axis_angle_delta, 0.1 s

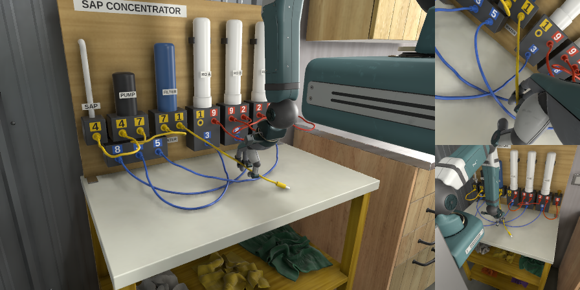R 494 8 49, 1 5 -100, 100 -9 0, 19, tips 17 23 106, 17 70 108, 7 43 74. Camera -136 478 404, 82 -48 -32, -51 -86 1

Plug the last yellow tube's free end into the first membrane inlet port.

position: -0.2 0.0 -0.1; rotation: 0.82 0.14 -0.55 0.2; gripper: 1.8; thumb: 0.0 0.0 0.0; index: 0.0 -0.2 -0.1; middle: 0.0 0.0 0.0
